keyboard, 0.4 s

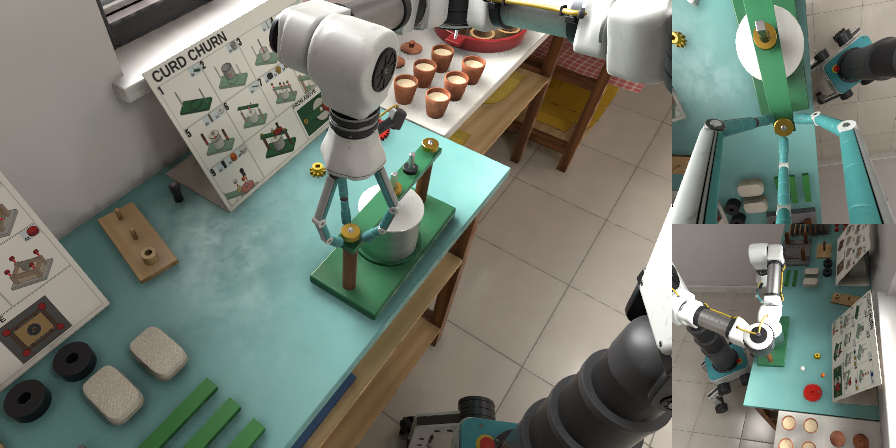R 21 586 484, 0 100 0, 23 0 -97, 34, tips 0 -24 199, 20 12 200, -20 11 199. Base. Camera 1556, 0 76 65, 100 0 0

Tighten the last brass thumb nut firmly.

> q45 z3
